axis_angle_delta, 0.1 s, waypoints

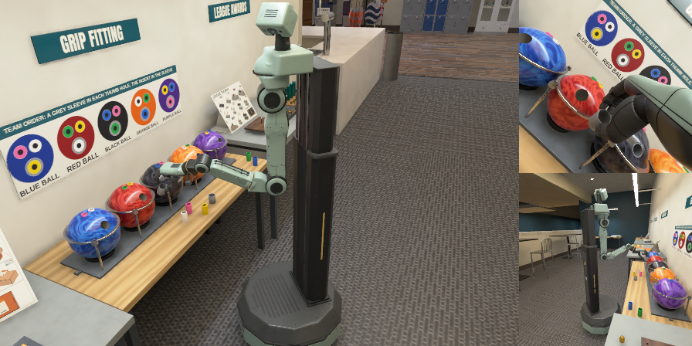R 566 -198 209, 37 -34 -87, 76 -42 49, 30, tips 19 32 148, 30 81 150, 8 81 150, -13 52 67. Base. Camera 552 1426 1100, -24 -85 -48, -96 29 -4

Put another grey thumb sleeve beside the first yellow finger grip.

position: 4.0 3.1 1.2; rotation: -0.60 -0.80 -0.08 6.4; gripper: 1.5; thumb: 0.0 1.2 -0.3; index: -0.1 -0.6 -0.1; middle: 0.0 -0.6 -0.2; ring: 0.0 0.0 0.0
base: 0.0 0.0 -0.1
